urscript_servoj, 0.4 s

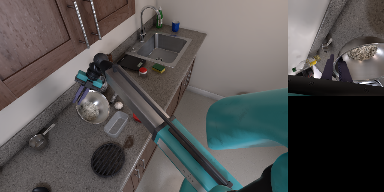R joints -67 99 320 42 -90 33, 214 863 210, -58 36 -73, 40 -66 -64, 15. Torso joints 671. Camera -113 264 875, 59 33 -74, 47 -88 -2
servoj([-1.1755, 1.7269, 0.320, 0.7387, -1.5765, 0.5838])
rq_move(226)
set_torso([0.671])

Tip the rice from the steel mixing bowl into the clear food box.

servoj([-1.1794, 1.7364, 0.308, 0.7157, -1.5827, 0.5220])
rq_move(255)
